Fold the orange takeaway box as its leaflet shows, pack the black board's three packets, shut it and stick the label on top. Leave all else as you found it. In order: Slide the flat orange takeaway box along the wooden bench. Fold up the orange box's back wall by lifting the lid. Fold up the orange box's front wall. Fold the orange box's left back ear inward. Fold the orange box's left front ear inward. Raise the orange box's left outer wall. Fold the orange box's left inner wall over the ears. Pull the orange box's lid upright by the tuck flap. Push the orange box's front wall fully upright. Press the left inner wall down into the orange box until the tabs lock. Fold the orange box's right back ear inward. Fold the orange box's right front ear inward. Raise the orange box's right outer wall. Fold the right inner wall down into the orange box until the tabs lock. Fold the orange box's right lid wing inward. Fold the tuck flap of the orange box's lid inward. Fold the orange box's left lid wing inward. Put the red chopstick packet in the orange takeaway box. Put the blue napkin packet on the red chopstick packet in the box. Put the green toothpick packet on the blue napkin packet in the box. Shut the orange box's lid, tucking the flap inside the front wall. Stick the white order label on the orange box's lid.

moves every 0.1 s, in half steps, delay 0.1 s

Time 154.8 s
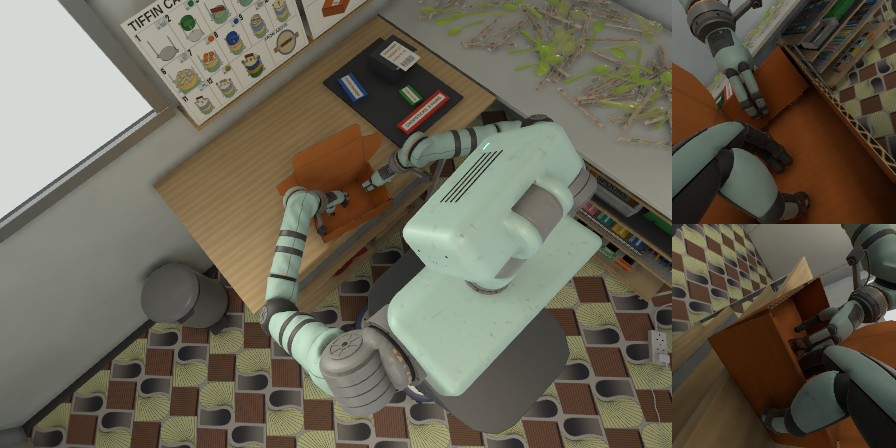C569 R509744374484594530412500453035t513526605i518574605m504573605e607698380 L479749355501600500425501434031t512481604i517438605m504437605e449706271

R498498499t500503500
R496498499t500504500
R492500497t500504498i500495500m500498499
R493500496t501517493i500486500m500493499
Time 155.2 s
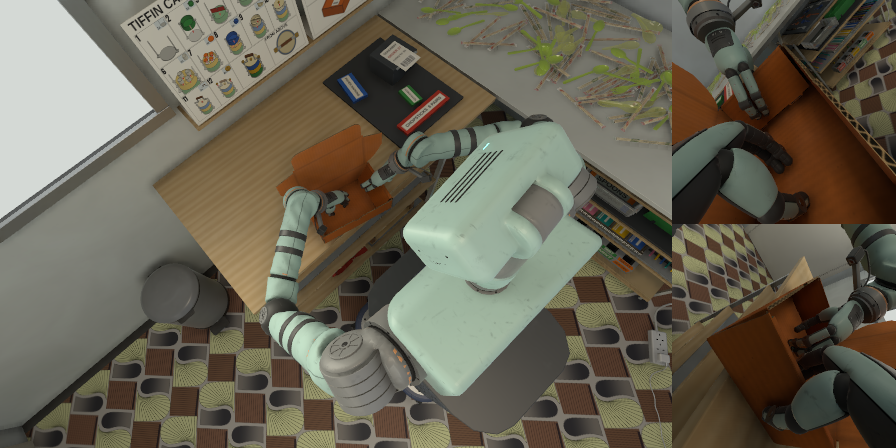C569 R509744374484594530412500453032t513529605i518574605m504573606e607698380 L479749355501600500425501434031t512481604i517438605m504437605e449706271

Rt503529485i500479498m500489498
Rt504533482i500478497m500489499
Rt505534481i499483496m500491498
Ri499484496
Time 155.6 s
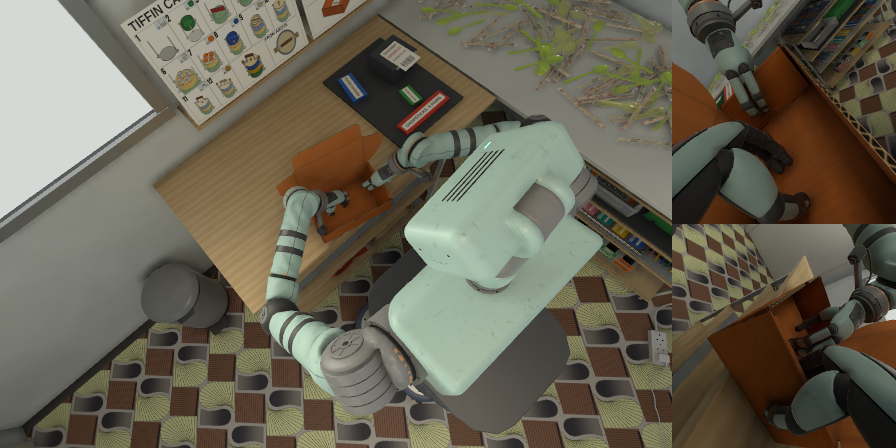C569 R509744375484594530412500453020t513531604i518564605m504563604e607698380 L479749356500600500425500434031t512482604i517438605m504438605e449706271

Rm500495499
hold
R493496496t505533481
R495496497
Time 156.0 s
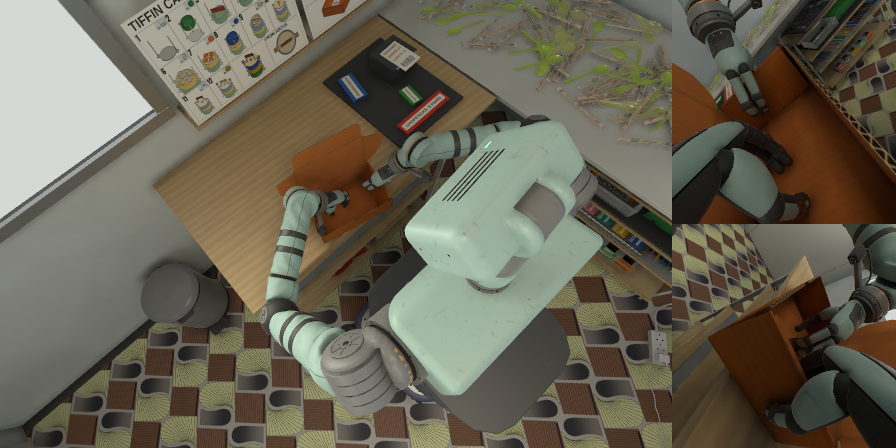C569 R509744375484594530412500453019t513531604i517563605m503563604e607698380 L479749356500600500425500434031t512482604i517438605m504438605e449706271

hold
R495496497
hold
R495496497t504531482
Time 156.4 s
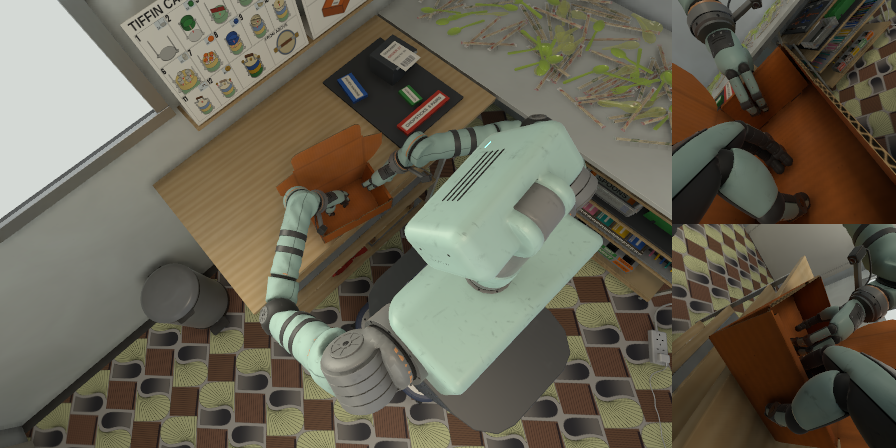C569 R509744375484594530412500453018t513533604i517563605m503563604e607698380 L479749356500600500425500434031t512482604i517438605m504438605e449706270

hold
hold
R495496497
R498496496t504530483
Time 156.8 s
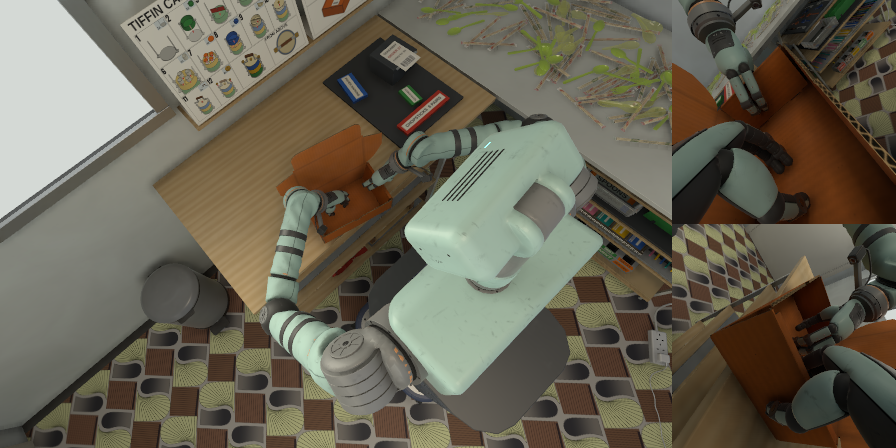C569 R510744375484594530412500453015t513534603i517562605m503562604e607697380 L479749356500600500425500434031t512482604i517438605m504438605e449706270

Rm500495499
R495496497t504528484
R497496498
hold
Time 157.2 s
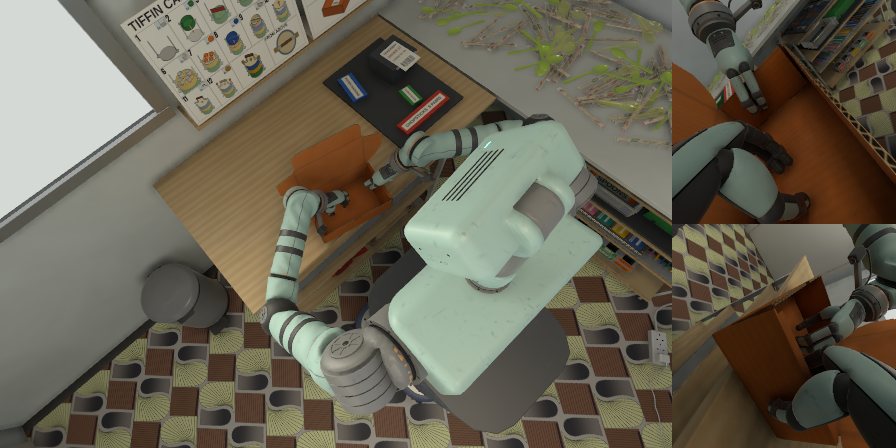C569 R510745375484594530412500453012t513536603i517561604m503561604e608697380 L479749356500600500425500434031t512482604i517438605m504438605e449706270

Rt504526485i500487497
Rt504525485
hold
hold
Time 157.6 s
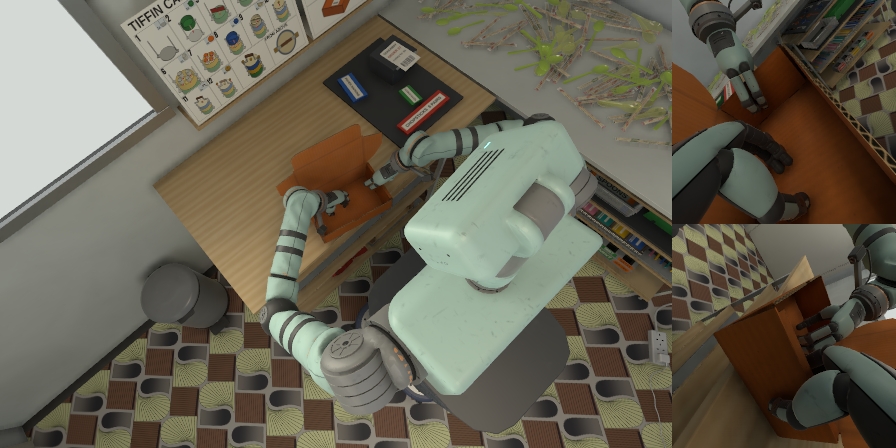C569 R510745375484594530412500453010t513538603i518560604m503560604e608697380 L479749356500600500425500434031t512482604i517438605m504437605e449706270

R498494496
hold
R498494496t504527485i499485496m500493498
R499494497
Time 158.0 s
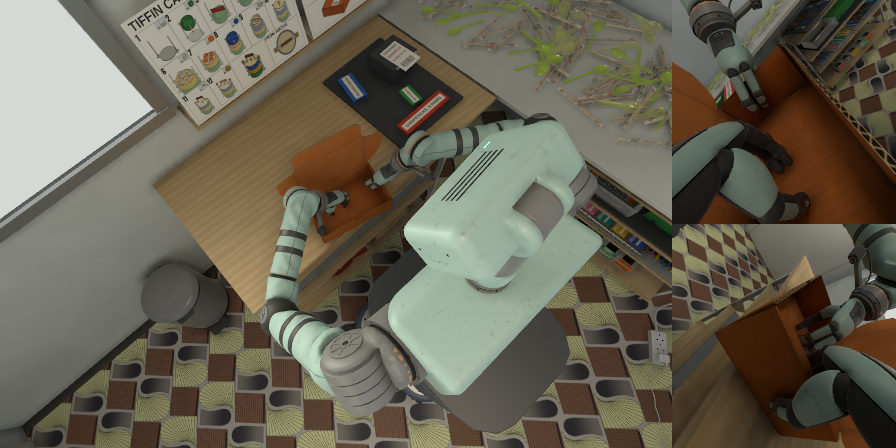C569 R511745376484594530412501453007t513539602i518559604m503559603e609697380 L479749356500600500425501434031t512481604i517438605m504437605e449706270

Rt503526485i499486495
Rt503526485i500485495
hold
hold
R497502498503494514500t503524487i500486496
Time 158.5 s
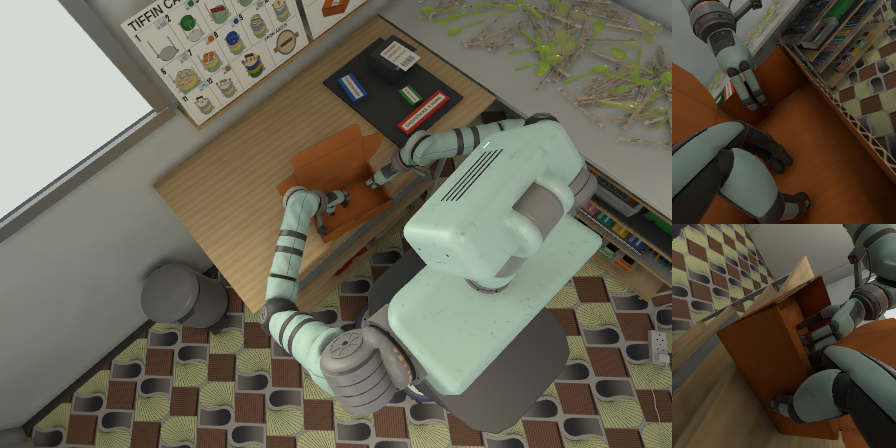C569 R511745376484594530412500453004t513541603i518557604m503558603e609696380 L479749356500600500425501434031t512481604i517438605m504437605e449706270

R498508499507490526500t503520489i499489497m501496499
R502512501509490530500t502518491i499491498m501497500
R501516503507490529500t502516492i499492497
R499518502505494518500t502514493i500492498m500497499
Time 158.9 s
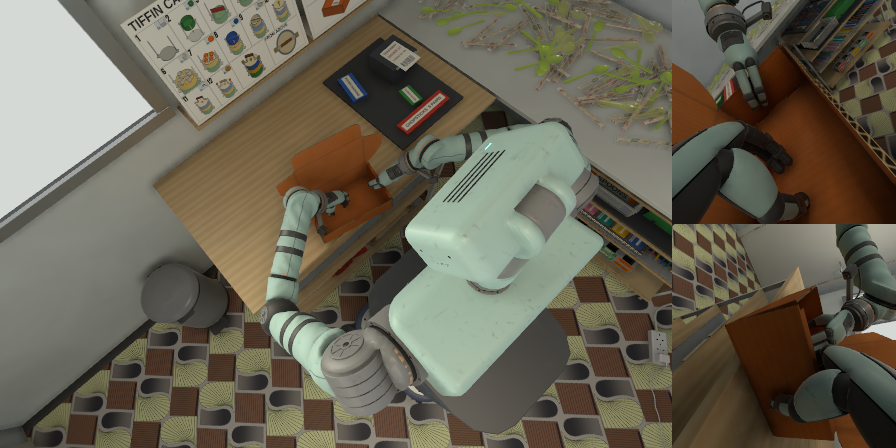C569 R511745376468589533416489448004t513542603i517558605m504559604e615697377 L479749355500600501425501434031t512481604i517438605m504437605e449706271

R499520502t503517492m500498499
R499522502
R499524502t503517492i500493499
R499526502t503516492m500499500
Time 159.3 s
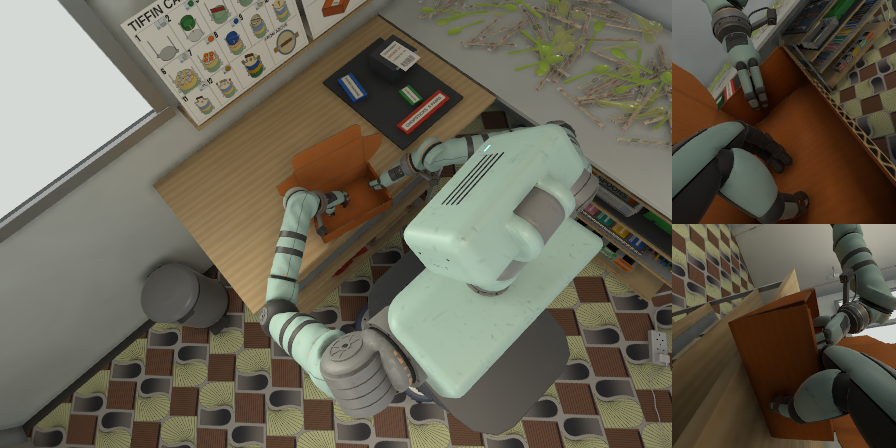C569 R511746376462586534417484447005t512540603i517557604m504558604e617698375 L479749355500600501425501434031t512480603i517437605m504437605e449706271

R499528502
hold
hold
Rt504516493i500494499
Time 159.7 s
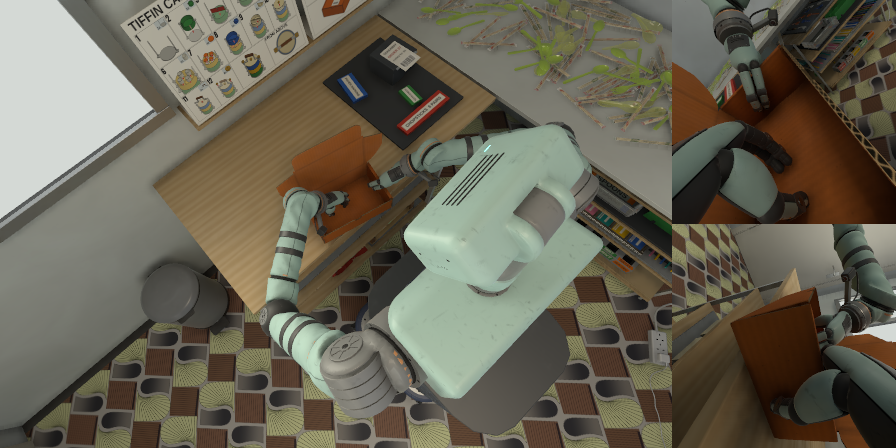C569 R511747376463586534416484447005t511539603i517557604m504558604e617698375 L479749355500600501425501434031t512480603i517437605m504436605e449706271

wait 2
R501516503 L497514498
R497510505502492504500 L495510497
R479510510502488504500 L481510497499494502500
R459510516502482504500 L463510498499486502500
R447510518501480506500 L453510498499484502500
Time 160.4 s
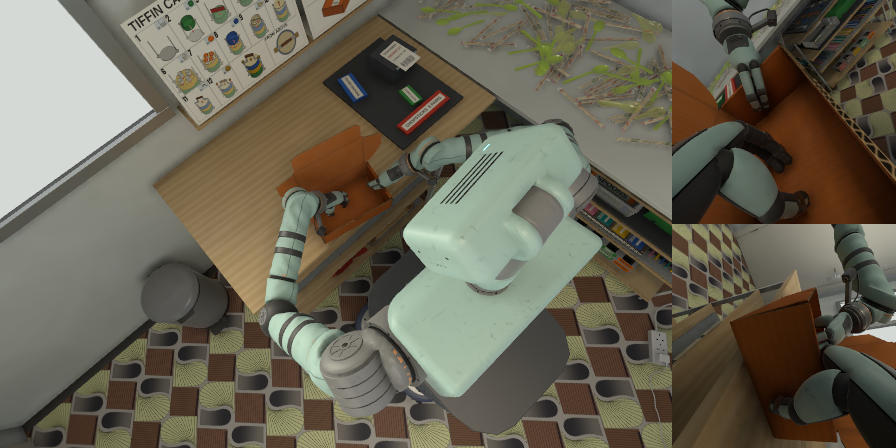C569 R509747377462586533418485445005t511539603i517556604m504558604e615697377 L478749355500600501426501433032t513480604i518436605m504436605e448706270

R446510517501480503500 L451510499499484502500
R446510517501480503500 L451510499499484502500
R446510517501482503500 L453510498499484502500
R446510517502482501500 L453510498499484502500
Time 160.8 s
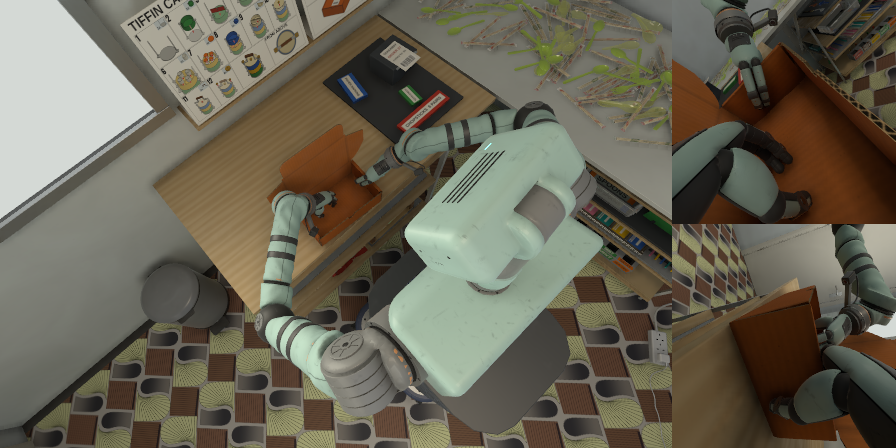C569 R499747381457586528426484435005t511539603i517556604m504558604e603691386 L469749355500600501435501424033t514481604i518436605m504437605e446705267

R450510515501484503500 L456510498499486502500
R466510509501490503500 L468510498499492502500
L485510497
R497510498 L499510497
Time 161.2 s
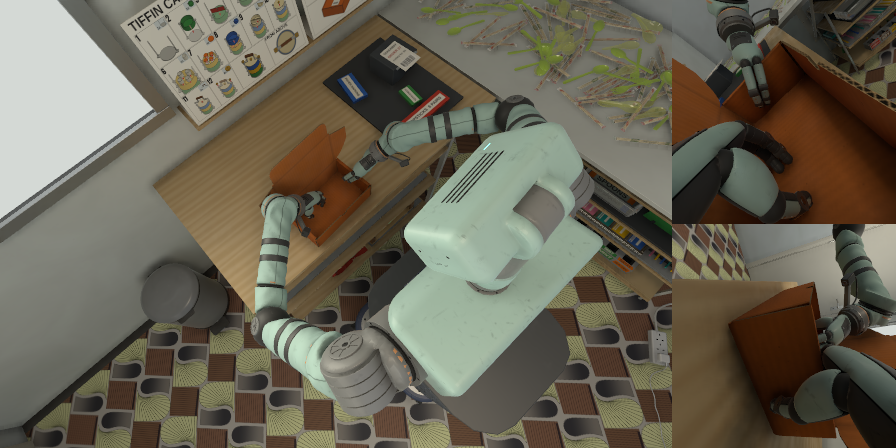C569 R490747384454586524432484428005t511540603i517556604m504558604e593690389 L462749355501600500442501419033t515482604i518436605m504437605e445705266

R499510497 L505510496
R499510497
hold
hold
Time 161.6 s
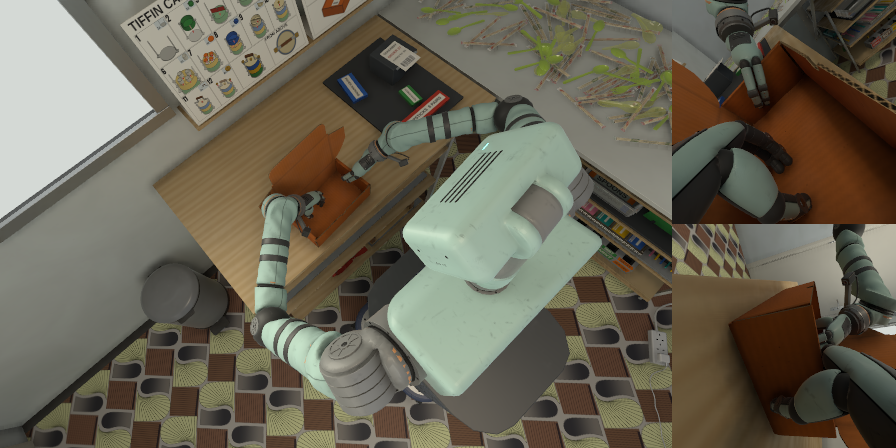C569 R490747384454586524433484428005t511540603i517557604m504559604e593690389 L462749355500600500442500418033t513483604i517437605m504437605e445705265

R498506499506494494500t502508497i500497499 L499500497
R494504501511492490500t501500500i500499500m500499500 L501490496
R496500499512496493500t500499500i500501500m500501500 L499482497500500500500
R498492496509500494500t500498500i500501500m500502500 L503478499500496500500t500501500i500499500
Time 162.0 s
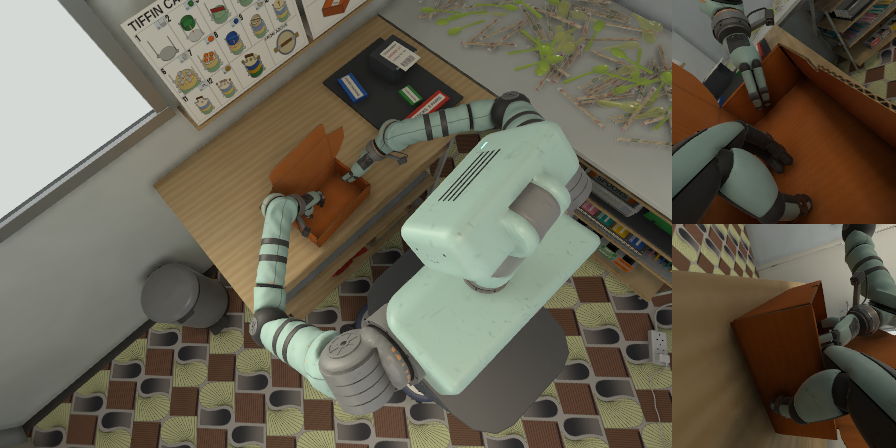C569 R489747384457587526434489426006t511540603i517558605m504559604e591688390 L462748355500600500442500418034t513484604i517437605m504437605e444705265

R498470496507504493500t500498500i500502500m500503500 L513484502500478500500e509510494
R501446496505506492500t500497500i500502500m500503500 L522496503500458500500t500501500e522524488
R501438496497508486500t500485500i500509500m500509500 L527502503500448500500
R500442500483510482500t501479501i500510501m500509501 L527502503500448500500
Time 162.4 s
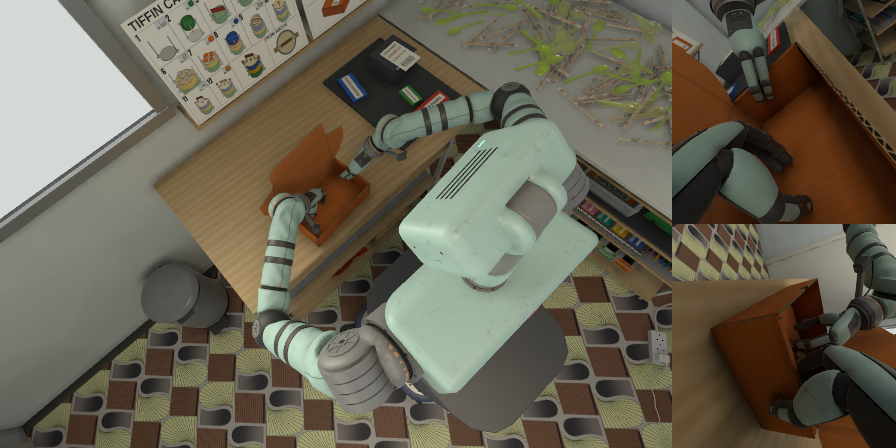C569 R489739384464588531431498427013t511536603i517561605m504562604e590683393 L465746356500600499462499408035t513484604i517436605m504437605e446707264

R509456508464506481500i501507501m500506501 L526504505500448500500
R519468515449500483500i501501500m500501500 L524504506502448501500
R527470525443500489500t501495500i500498500m500498500 L526502508502448501500
R535470535443500496500i500497500m500496500 L526502505500450500500
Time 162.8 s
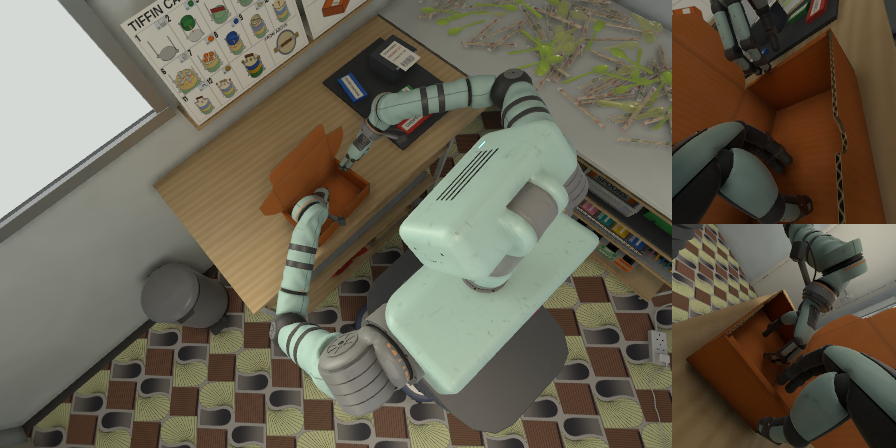C569 R492730386477597504428486432039t512517604i518568605m504569605e588675396 L470747357500600500501500400036t513485604i517436605m504437605e454713263

R542474553453502510500i500496500m500496500 L516508501500470500500
R541480572465504520500t500499500m500496500 L506512499
R527484582475506524500e497548479 L501516498
R509484582480508523500i500499500e467556478 L499516497
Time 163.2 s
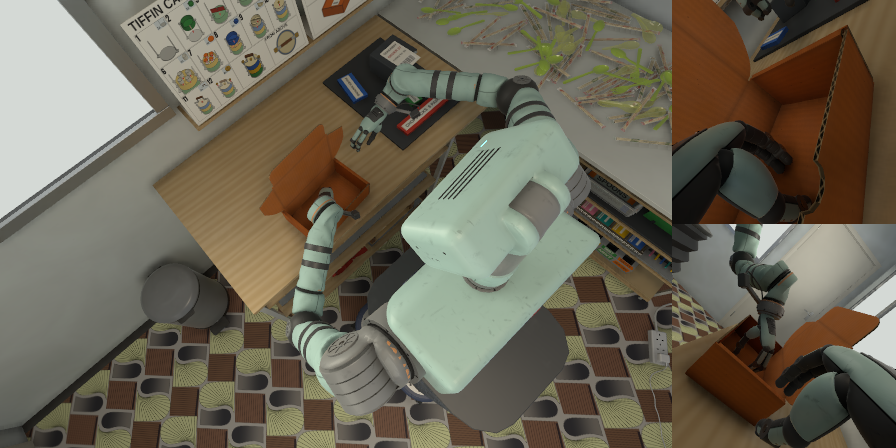C569 R501725399468591473430458442036t513516604i518564605m504565605e592679394 L473749358500600500520500402036t513485604i517437605m504437605e462718264

R472486568484508518500e427544481 L498516496i501500500
R436490547486506515500e394526483
R420498505492504509500e404524478
R425506468498504503500e441528473
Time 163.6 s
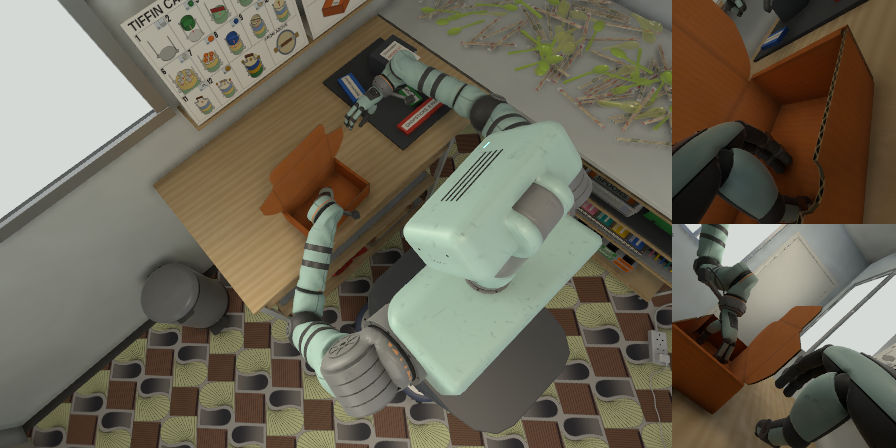C569 R492721412454581464435442451036t513515604i518564605m504564605e578688390 L473749358500600500520500402036t513485604i518437605m504437605e462717264

R474502456499502502500e503532481 Lt500499501
R525498454497500505500 Li500499501m499498501
R546506456492496512500
R544512455487494516500
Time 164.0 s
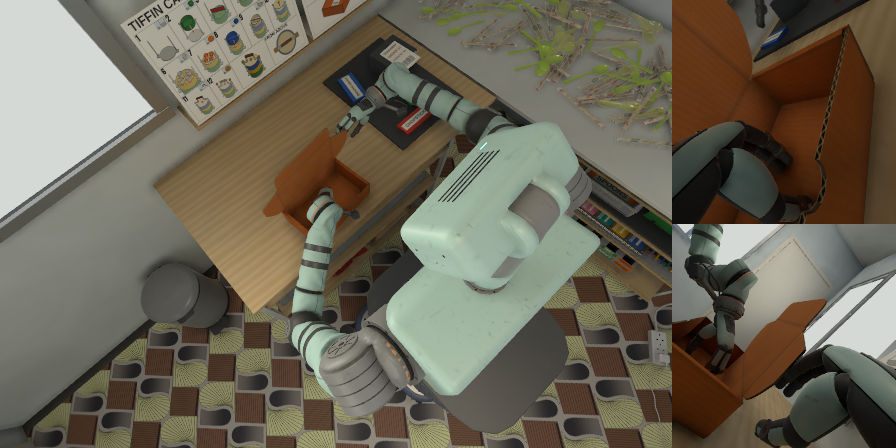C569 R489722404452580464436440452036t513515604i518563605m504564605e577696386 L473749358501600500520500402036t513485604i518437605m504437605e462718264

R528514446484492518500e522550459
R511510440481492521500i501499500e500554450
R489506440482492520500e483546453
R471500445485492516500e471530464 Lm500499501
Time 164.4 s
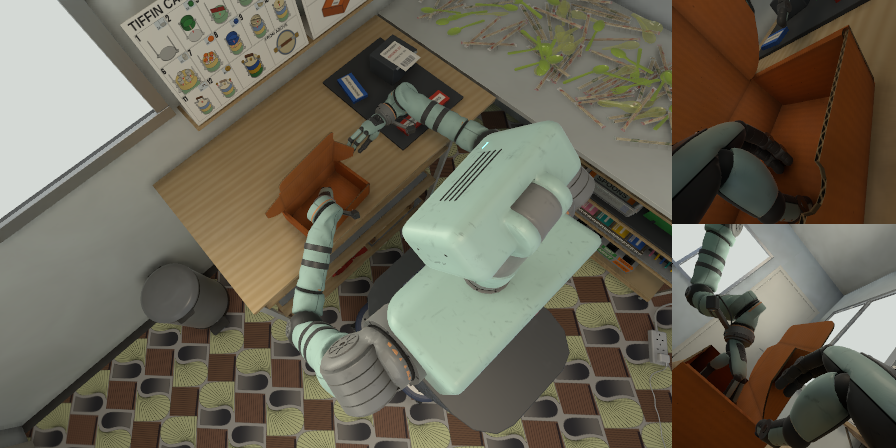C569 R494725390442565451450424458035t513515604i517563605m504564605e583706377 L473749358500600500520500402036t513485605i517437605m503437605e462717264

R456496454492496509500i501501500
R445490467498498503500 Li501499500m501499501
R440490482i500501500
R436492496
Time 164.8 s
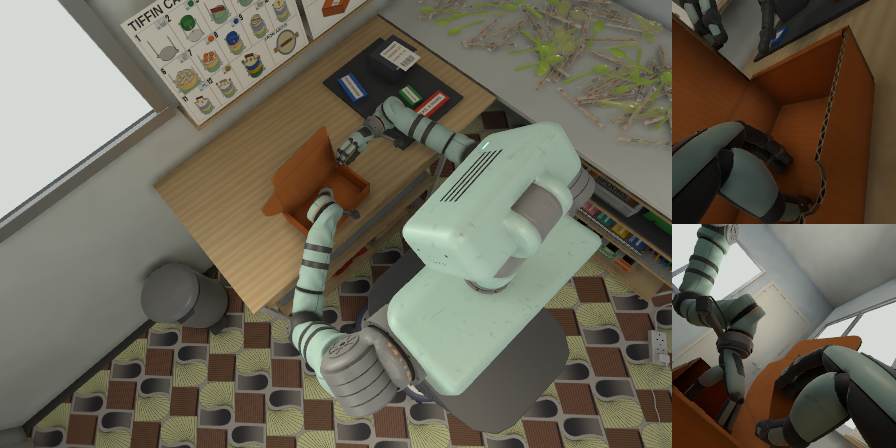C569 R486724382440559446456419461035t513515604i518563605m504562605e576710371 L473749358500600500520500402036t513485605i518437605m503437605e462718264

R436496511 Lt499499500
R443498522m499503501
R466500516
R493498503
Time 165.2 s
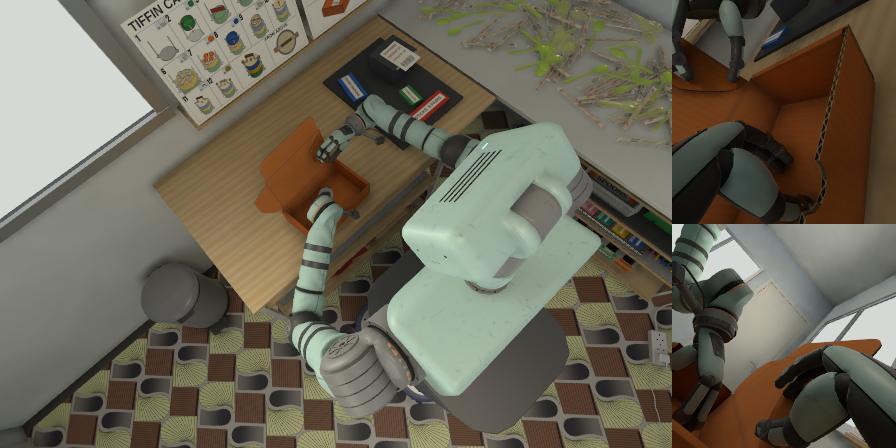C569 R473723384440559446456419461035t513515604i518563605m504562605e561704373 L473749358500600500520500402036t513485605i518437605m504437605e462718264

R528498490m499503501e533528483
R558496481 Li500499500
R571498489 Lm500498500
R571500508
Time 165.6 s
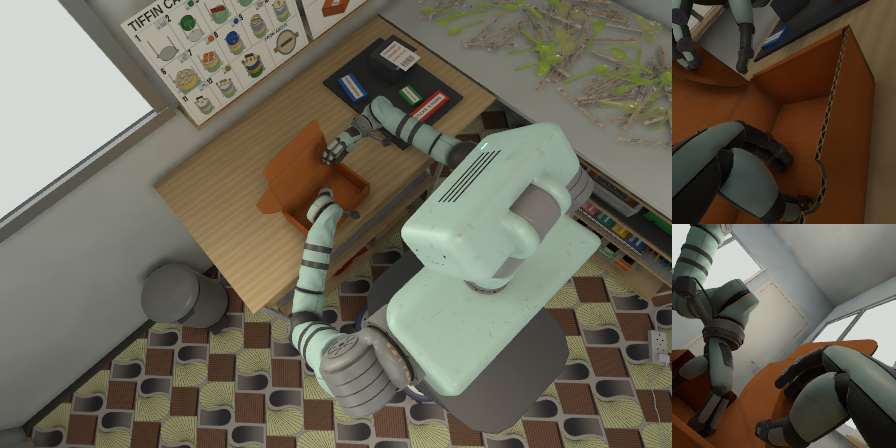C569 R479723382440559446456419461036t513515604i518563605m503565606e567709371 L473749358500600500520500402036t513485605i518437605m504436605e462718264

R563500532502502497500 Li499499500
R550498544503502495500m500499500
R527498532502500497500 Lm500499501
hold
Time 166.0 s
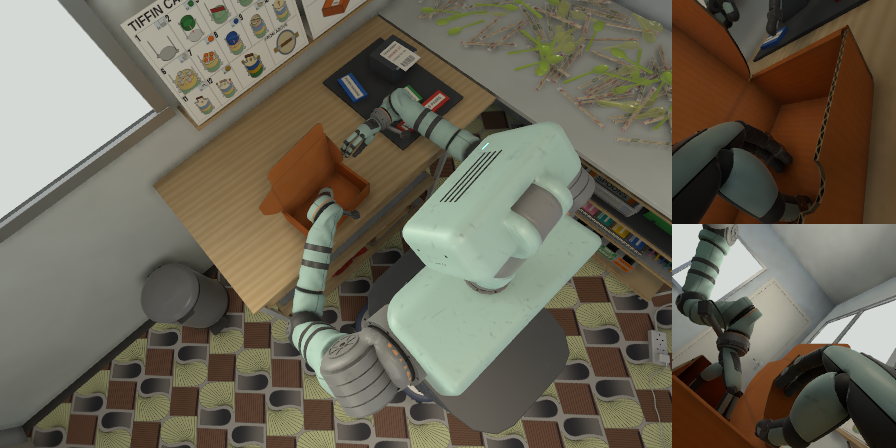C569 R492723389440561448454421460036t513515604i518563605m503565606e577710373 L473749358500600500520500402036t513485605i518436605m503436605e462718264

R500498500 Lt499499500m500500501
Li500499501
hold
hold
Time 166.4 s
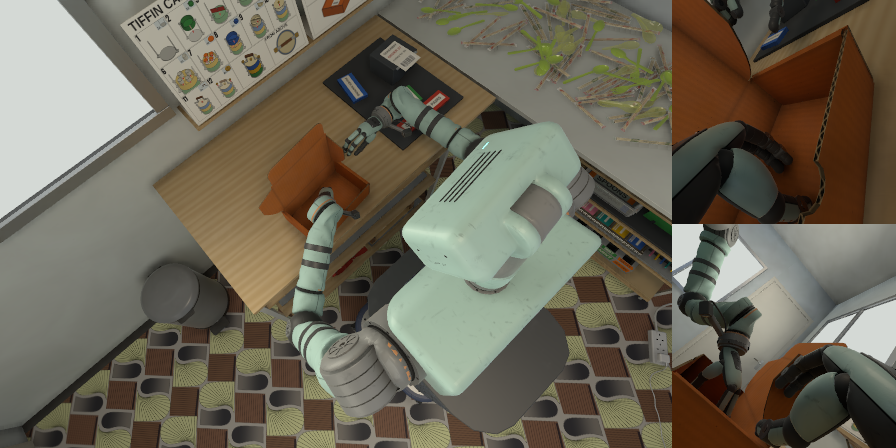C569 R492723390441562448453421460036t513515604i518563605m503564606e578709373 L473749358500600500520500402036t512485604i517437605m503436605e462718264

R522512469511520483500 L496474495
R539522440520538465500 L493434493
R516510427522542459500 L487410480500514500500t501500500
R479498426521540457500e539506480 L474414464500532500500t501501500i500501499m500501499
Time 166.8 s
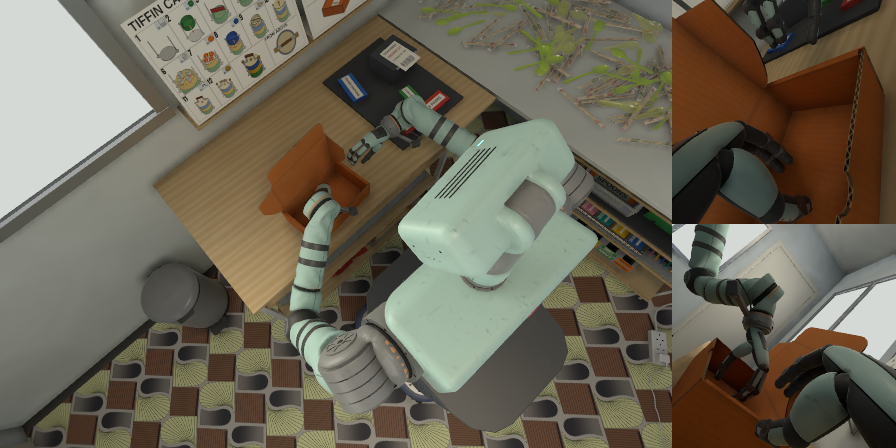C569 R497727382445576465433435463036t513515604i518563605m503564606e591714367 L472740358500600500518500402036t512484604i517436606m503436606e461717265

R450492429520538455500e491496503 L458434454500544500500
R436490434516538453500e450496515 L451458451500550500500
R430498440513540454500e415500509 L451478451498552499500e449470457
R431510445512544456500e392502494 L453490451498554499500
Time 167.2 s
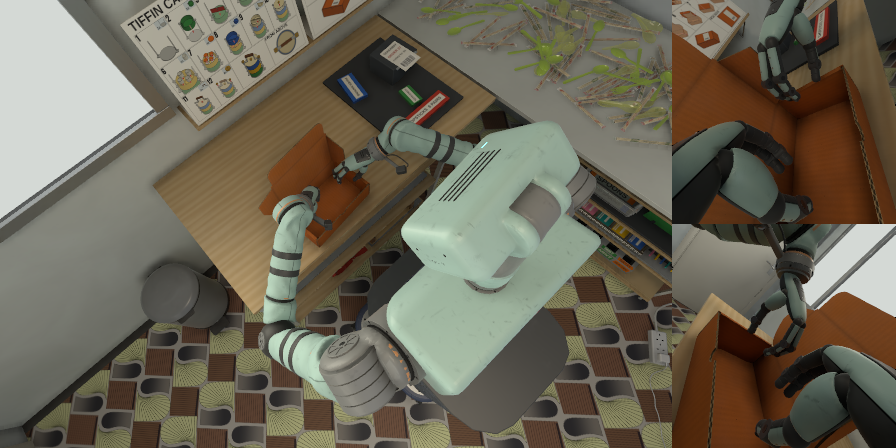C569 R488727369466593488410464477036t513515604i518563605m503564606e591715366 L464728349500600500490500401036t513485605i517437605m503437605e448710259

R438532452508544458500e392506475 L458494451500554500500
R446558462504540462500e405508459 L458500451500552500500
R467580478501526477500e449510462 L461514458500546500500
R488588490501512491500 L467526466500538500500
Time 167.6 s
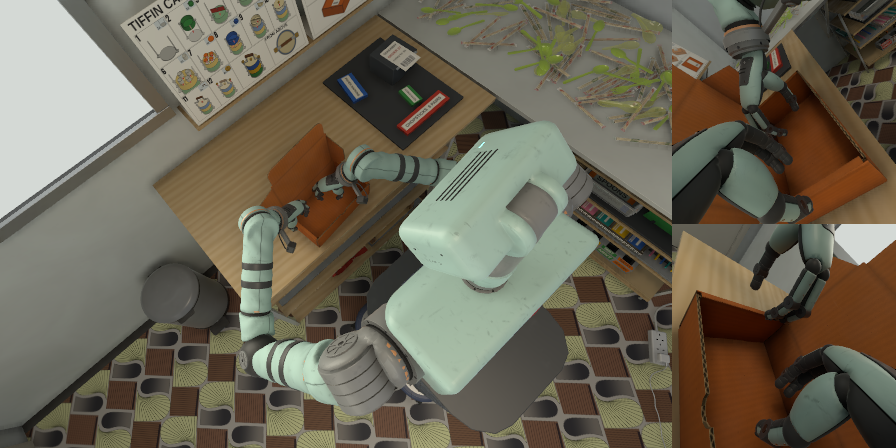C569 R473737359498600500400498509036t513515604i518563605m503564606e568716362 L453728337500600500447500415036t513485605i517437605m503437605e440704250

R501564498 L483526479500522500500
R504532501500500500500 L497520493
R504518501 L503518499
R502514501 L501524498497500501500m500499501
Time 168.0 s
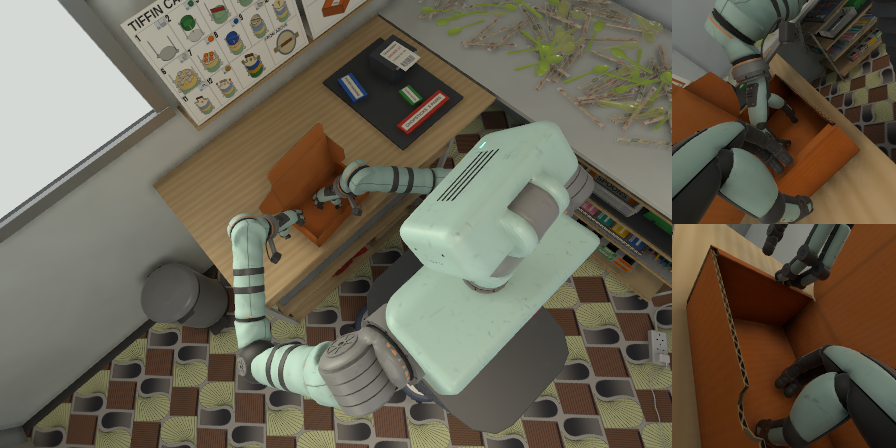C569 R472749358500600500401500512036t513515604i518563605m503564605e568718358 L449732334500600502436501423035t513485605i517437605m503438604e440704247

R502514501m501499500 Lm500498502
L499514497i501498501
L499474494500494500500m501498503
L498428492506486494500m501497503
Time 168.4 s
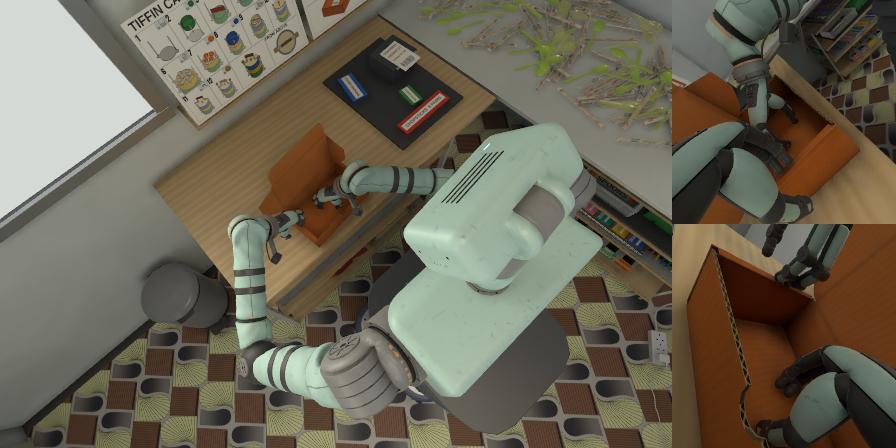C569 R472749358500600500401500512036t513515604i518563605m503563605e567718358 L449732334501600502436502423036t513485604i517437605m503437604e440704247

L498396489517478489500m500500501e483480472
L497392486521470485500i500501500m500501500e492490464
Rt500502501i499502501 L493398493523464479500m500501499e497494467
Rm500501501 L490408505522460474500e501498479
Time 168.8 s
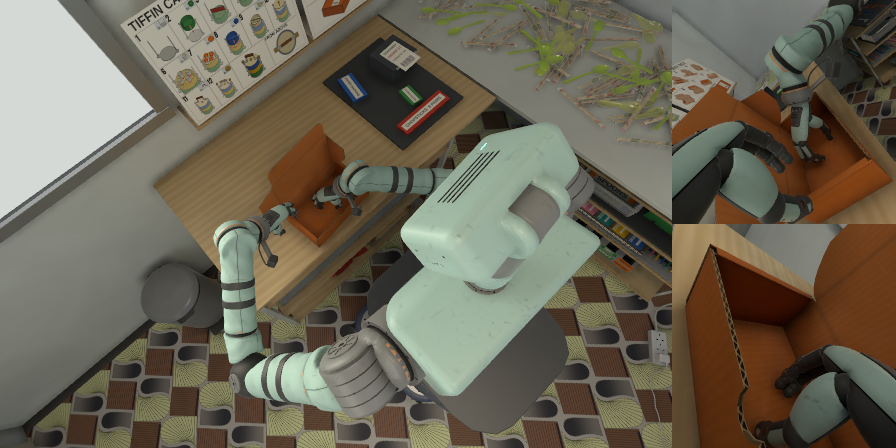C569 R472749358500600500401500512036t512514604i518562605m504563605e567718358 L449710332509598516453518414036t513485604i518436605m504436606e437701241

L487426520518460469500
Ri500502500 L481442533514458464500
Rt501501500i500503500m500501500 L479450539512458460500
L481456540512460460500
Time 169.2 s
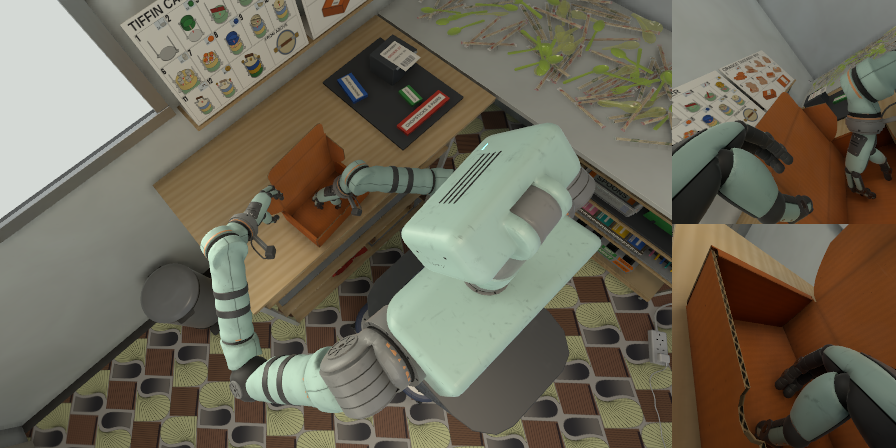C569 R472749358500600500401500512035t512515605i517562606m504563605e567718358 L446696336522592531484535408036t513485604i518437605m504436605e437701239

L481456540512460463500e514518526
Rt502502500 L482456538512460463500e515520531
L482456538512460463500e516518534
Ri501503500 L483460537511462464500e516514534
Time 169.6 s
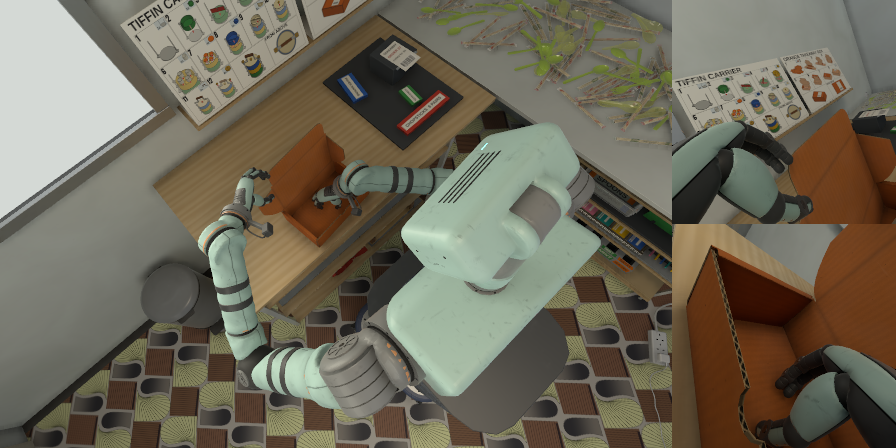C569 R472749358500600500401500512036t512515605i517563605m504563605e567718358 L441685346538578550529542414036t513485604i518437605m504436605e439703245

Rm500501500 L490476522507476478500e512508522
Le505504508
L502498501
hold
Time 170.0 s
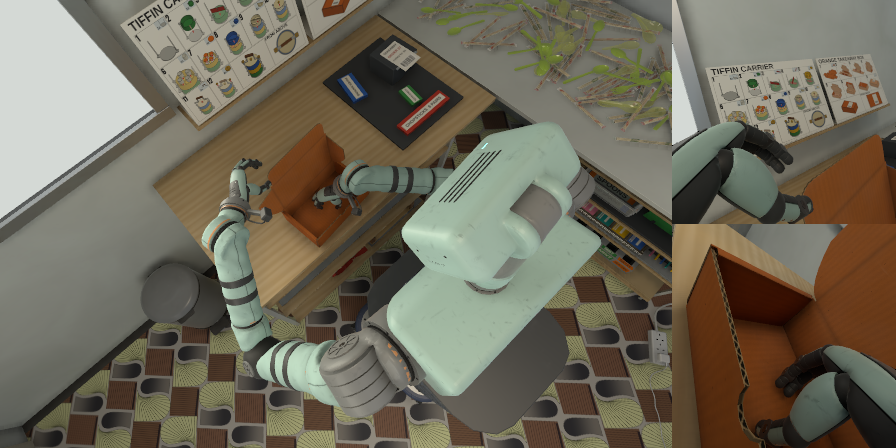C569 R472749358500600500401500512036t513515604i518564605m504564605e567718358 L440681351540570559546540421036t513485604i518437605m504436605e441705249

Ri500502501m499501501
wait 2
L500500500
Ri500502500
hold
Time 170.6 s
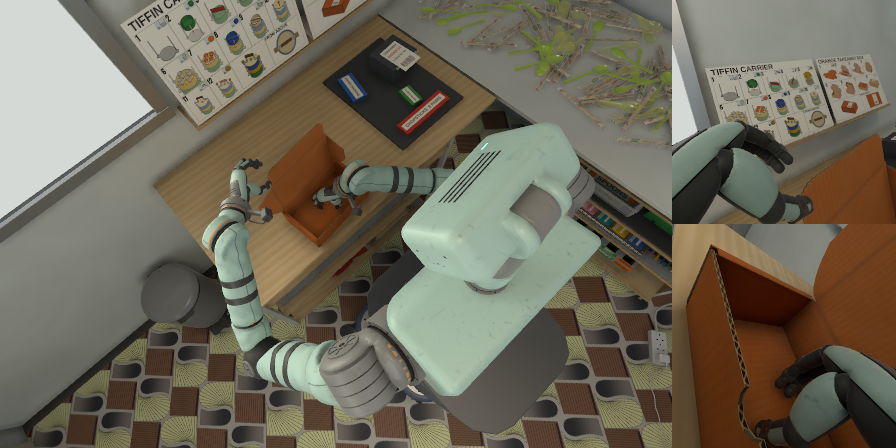C569 R472749358500600500401500512036t513515605i518564606m503563605e567718358 L440681351540570559546540421036t513485604i518437605m504436605e442706250

hold
R504516501t502502500 L511518517
R504518501 L521540533501500503500
R504520501 L527546539501502503500
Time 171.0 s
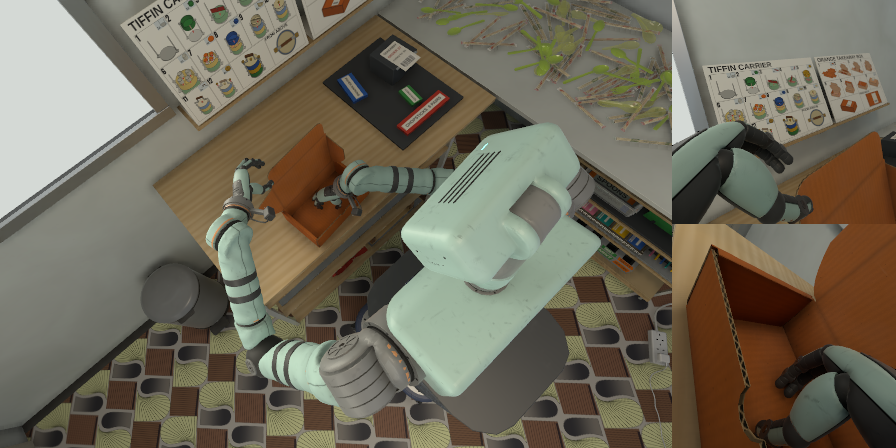C569 R472749358500600500401500512036t512515604i518564605m503564605e567718358 L441684353540570559546540421036t513485604i518437605m504436605e443707250

R503522502 L524542537504506505500
Rm501501501 L512526522512520518500
L502508508518536531500e492494497
L496498502522542536500
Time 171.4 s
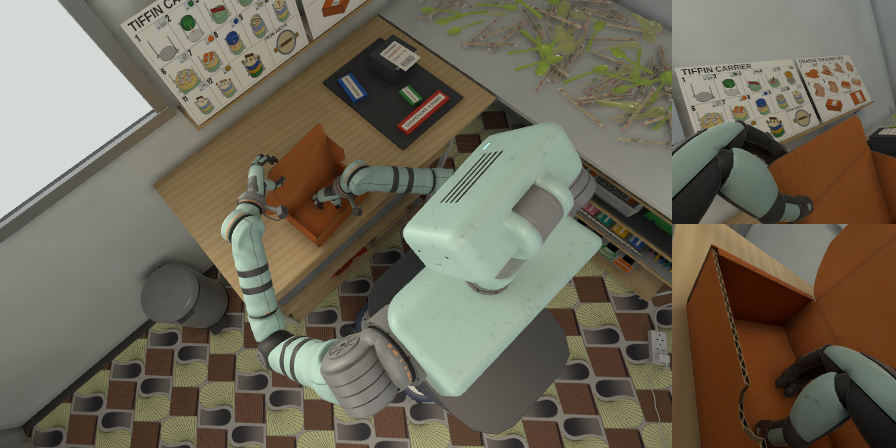C569 R472749358500600500401500512036t513515604i518564605m503564605e567718358 L445692359539571559532549419036t513485604i518437605m504436605e447710253

Rt502503501i499501501 L496498502525540535500
L504498498529526540500
R504522501m500502501 L509498494535512545500
L510502492539504547500
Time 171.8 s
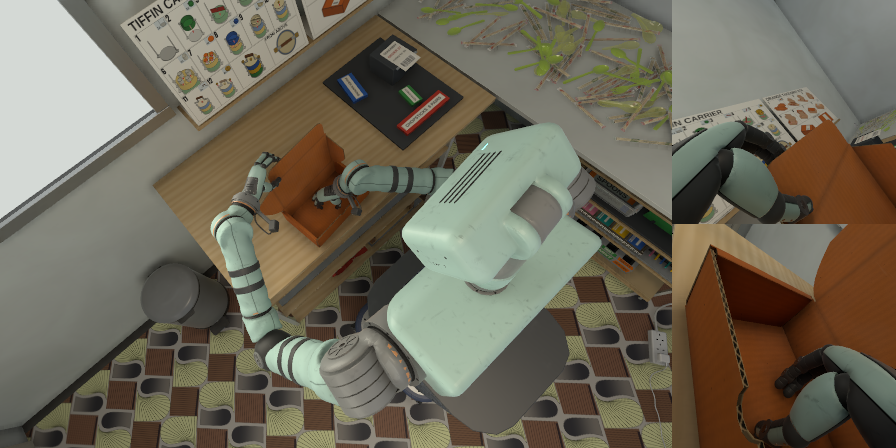C569 R472749358500600500401500512036t513514605i518563606m504563605e567718358 L445692359533569565495570428036t513485604i518437605m504436605e446709253

L510506492539500547500e555540496
Rt502503500i500502500 L509510494539500547500e559540501
L505514496539500547500t497500500e559534505
L503518499540500548500t494500500e560530511
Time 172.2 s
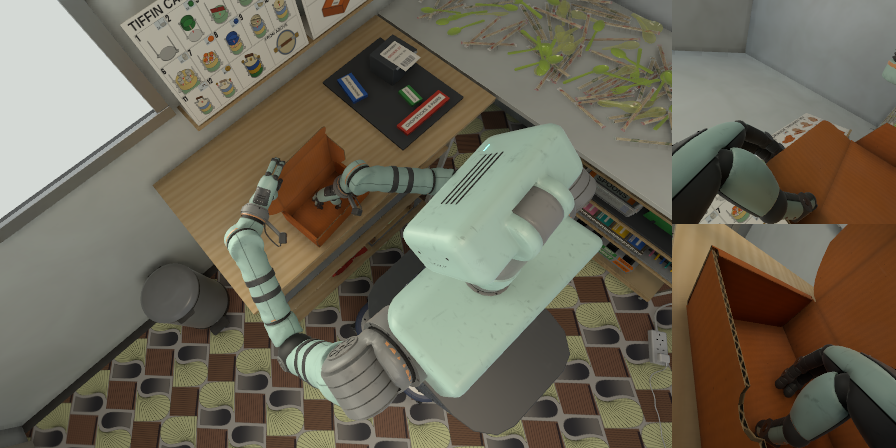C569 R472749358500600500401500512036t512515605i518564606m503564606e567718358 L447692357512554583468582452038t517485605i517434606m504436605e457718252

Rt502503499m500501500 L501522503540502548500i501505500e554524516
L498528506540502548500t492500500e532514509
L497530508540500548500t492501500i501508500e512504500
L495534508538500548500i502509499e502500504
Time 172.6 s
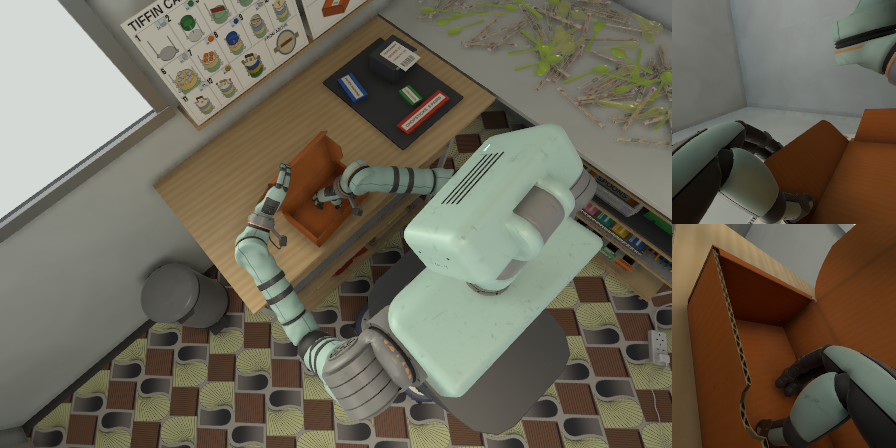C569 R472749358499600500401499512036t512515604i518564605m503564605e567718358 L447695357499530595443578475038t515484605i517431606m504436605e468723254

Rt502503500 L489534510538500548500t495501499i502509499e505498522
Ri500501500 L487536513540500548500i501509499e508496536
Ri500500499m500500501 L486536515540500548500t499500499
L482536517538498548500i500508499
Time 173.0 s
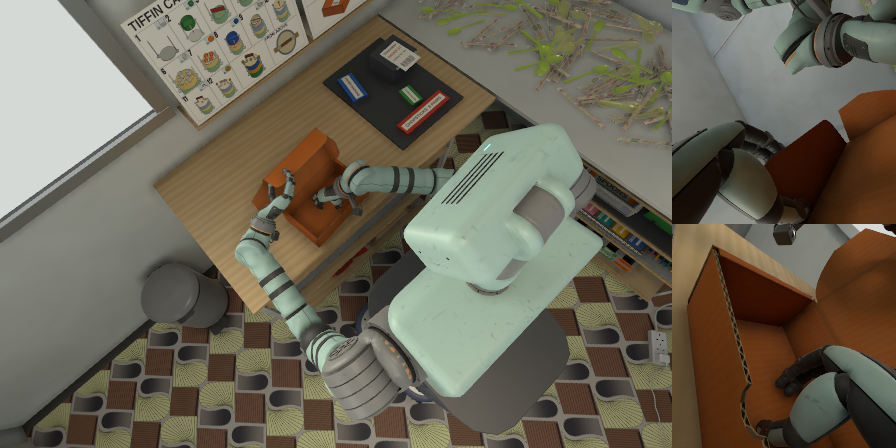C569 R472749358499600500401499512037t512515604i518564605m504564605e567718358 L445701359494497600418558497037t509486604i518435605m504436605e470722258

Rt502503501 L479536517538498548500t503499500
Rt501503500i500499500m500499500 L478538519539500547500t504500501
Rt501507500i500496501m500498500 L480536520535500542500t505502501i501504500
Rt501511499i500494500m500497500 L487524513520500528500t505503501i501502500
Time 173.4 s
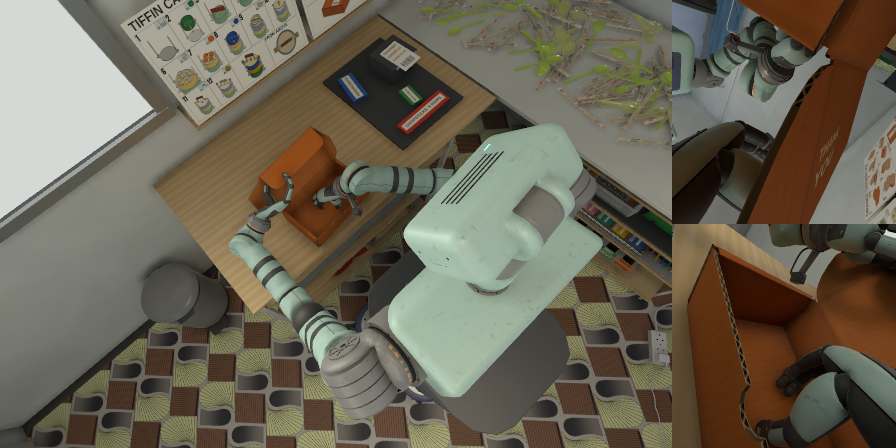C569 R472749358500600500401500512036t512515604i518564605m504564605e567718358 L441708363501461592402520510032t509483604i518441605m504436605e465717270

Rm500497500 L498506503501500506500t504501501i501500500
Rt501510499m500497500 L512486489478502479500i501498500
Rt501507499i500497500m500499500 L525468480461502458500t502499500
Rt501505500i500499500 L530458476453502448500i500497500
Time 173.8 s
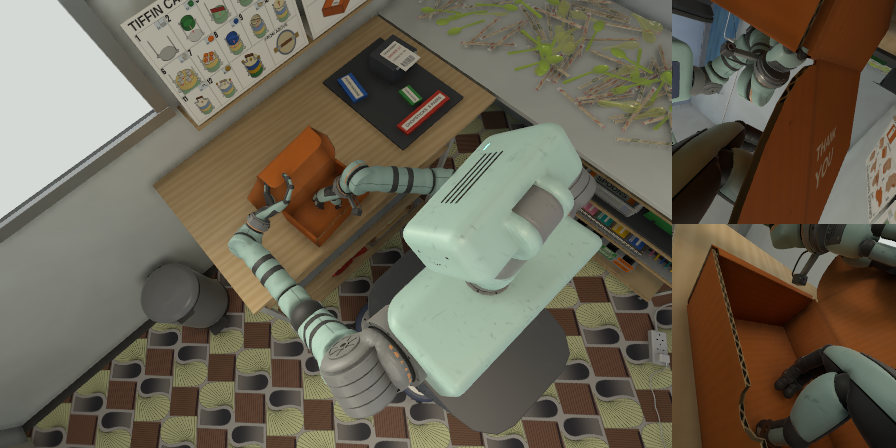C569 R472749358500600500401500512033t512515604i518560605m504562605e567718358 L442708362499466594403524508035t513485605i518440605m504436605e464716271

Rt501504500i500501500 L526456479453502443500t500500499e523528432
Rt501503500m500501500 L519460482459500442500i500498500e507516438
L515466484463500440500t499500500e497508443
Rt501502500i500502500 L513474484473498435500t499500500e506508454
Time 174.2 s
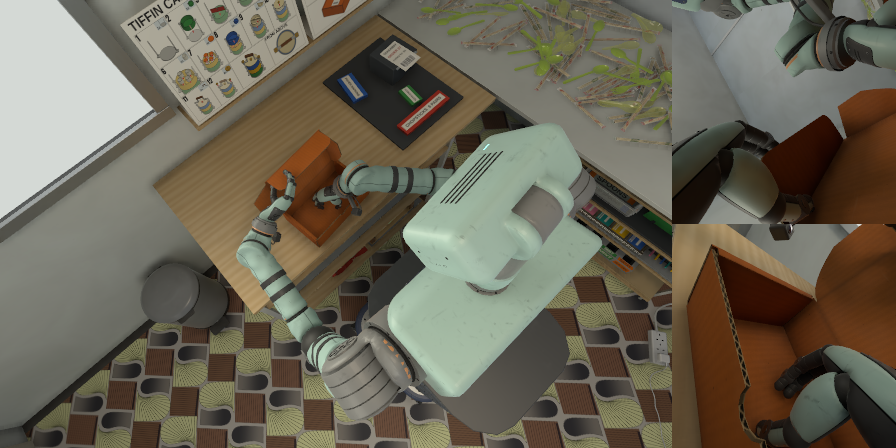C569 R472749358500600500401500512034t512515604i518560605m504562605e567718358 L446701358493498600419558495036t514485604i518437605m504436605e470723256

Ri500502501 L510482480483496431500
L510482466489494429500
L512480453493492433500
L507486467497494460500
